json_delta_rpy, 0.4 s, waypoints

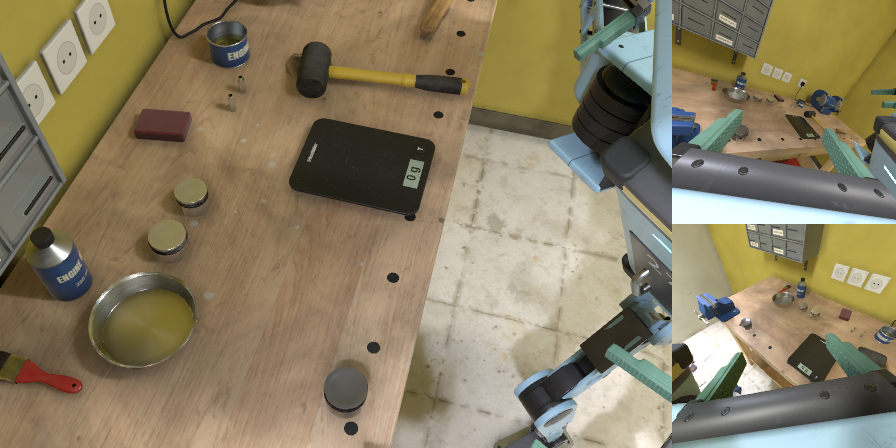R 143 -345 1234, 86 -7 -50, 4 -98 20, 110. L 392 36 1134, 27 -96 -7, -94 -28 21, 110. Camera 704 127 1741, -28 -52 -81, -88 48 -1

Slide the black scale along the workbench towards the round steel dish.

{"right": {"position": {"x": 1.1, "y": -6.5, "z": -3.7}, "rotation": {"roll": 0.3, "pitch": 1.5, "yaw": 0.5}}}
